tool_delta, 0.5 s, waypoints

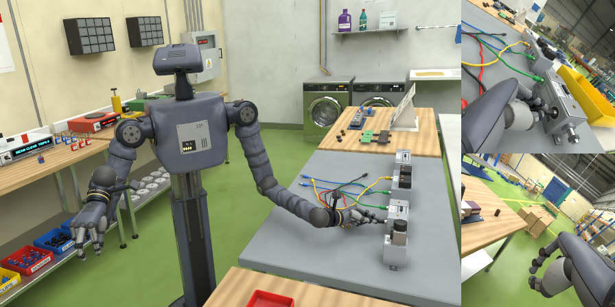R -402 535 823, 0 93 -35, -12 -35 -93, 19, tips 11 23 124, 20 37 119, 4 78 125, -10 41 60, -22 40 54. L 479 727 1207, 89 34 -31, -33 1 -94, 0, tips 14 -46 123, 27 -54 127, 8 -57 129, -10 -41 62, -21 -39 56. Base. Camera 778, -3 33 94, 100 8 0

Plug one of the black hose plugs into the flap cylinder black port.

R501500500500500500499t500500500i500501500r500500500l501500499 L510500492500458508536t501523501i498480498m499483495r500501504l500500503 B500500500
